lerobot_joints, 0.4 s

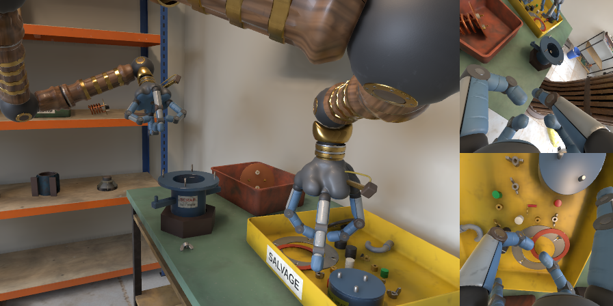R joints 61 73 -108 109 68 -79 -75, 601 -298 58, 0 0 -100, -61 79 0, 22, tips 0 -21 163, 141 0 162, 0 21 163, -136 0 166. L joints 87 47 -81 113 101 -99 111, 499 290 219, -11 -76 -65, -10 -64 76, 14, tips 0 0 178, 34 0 132, 0 -34 132, -34 0 132. Torso joints 397. Base. Camera 16 -762 401, 57 79 -22, 82 -58 4
{"right_j1.pos": 61.0, "right_j2.pos": 73.3, "right_j3.pos": -107.7, "right_j4.pos": 108.7, "right_j5.pos": 68.0, "right_j6.pos": -79.3, "right_j7.pos": -75.1, "right_grip.pos": 11, "right_thumb_x.pos": 0.0, "right_thumb_y.pos": -20.6, "right_thumb_z.pos": 162.9, "right_index_x.pos": 140.8, "right_index_y.pos": 0.0, "right_index_z.pos": 162.0, "right_middle_x.pos": 0.2, "right_middle_y.pos": 21.0, "right_middle_z.pos": 163.2, "right_ring_x.pos": -136.3, "right_ring_y.pos": 0.0, "right_ring_z.pos": 165.9, "left_j1.pos": 87.3, "left_j2.pos": 46.8, "left_j3.pos": -80.8, "left_j4.pos": 113.2, "left_j5.pos": 101.1, "left_j6.pos": -99.4, "left_j7.pos": 110.6, "left_grip.pos": 7, "left_thumb_x.pos": 0.0, "left_thumb_y.pos": 0.0, "left_thumb_z.pos": 178.5, "left_index_x.pos": 34.1, "left_index_y.pos": -0.2, "left_index_z.pos": 132.3, "left_middle_x.pos": 0.0, "left_middle_y.pos": -34.1, "left_middle_z.pos": 131.8, "left_ring_x.pos": -34.0, "left_ring_y.pos": -0.1, "left_ring_z.pos": 132.3, "t1.pos": 396.5, "forward.pos": 0.0, "left.pos": 0.0, "turn_left.pos": 0.0}

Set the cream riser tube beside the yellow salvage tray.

{"right_j1.pos": 61.0, "right_j2.pos": 75.5, "right_j3.pos": -106.0, "right_j4.pos": 110.3, "right_j5.pos": 70.6, "right_j6.pos": -80.6, "right_j7.pos": -74.5, "right_grip.pos": 12, "right_thumb_x.pos": 0.0, "right_thumb_y.pos": -21.5, "right_thumb_z.pos": 163.0, "right_index_x.pos": 145.1, "right_index_y.pos": 0.0, "right_index_z.pos": 158.3, "right_middle_x.pos": 0.2, "right_middle_y.pos": 21.4, "right_middle_z.pos": 163.2, "right_ring_x.pos": -145.3, "right_ring_y.pos": 0.0, "right_ring_z.pos": 157.9, "left_j1.pos": 87.2, "left_j2.pos": 46.8, "left_j3.pos": -80.8, "left_j4.pos": 113.2, "left_j5.pos": 101.1, "left_j6.pos": -99.4, "left_j7.pos": 110.6, "left_grip.pos": 7, "left_thumb_x.pos": 0.0, "left_thumb_y.pos": -0.8, "left_thumb_z.pos": 178.4, "left_index_x.pos": 34.2, "left_index_y.pos": -0.2, "left_index_z.pos": 132.3, "left_middle_x.pos": 0.1, "left_middle_y.pos": -34.0, "left_middle_z.pos": 131.6, "left_ring_x.pos": -33.9, "left_ring_y.pos": -0.3, "left_ring_z.pos": 132.6, "t1.pos": 396.8, "forward.pos": 0.0, "left.pos": 0.0, "turn_left.pos": 0.0}
